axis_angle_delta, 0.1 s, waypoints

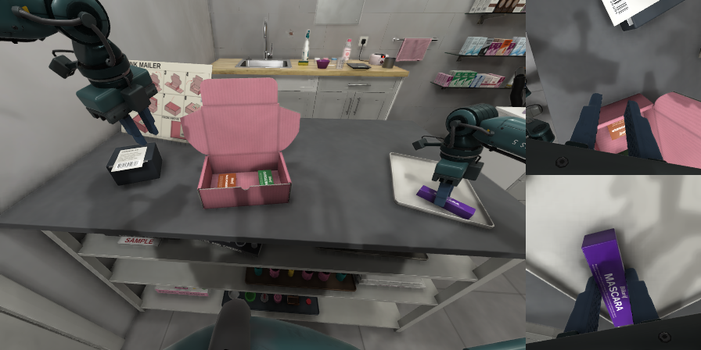R 413 -532 23, -20 -12 -97, 52 -85 0, 27. L 527 197 200, 25 0 -97, 84 -50 22, 26. Camera 114 -11 395, 77 -10 -63, -12 -99 0

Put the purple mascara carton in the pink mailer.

right position: -0.1 0.3 5.3; rotation: 0.08 -0.14 0.99 0.6; gripper: 2.4
left position: 0.0 -0.1 0.0
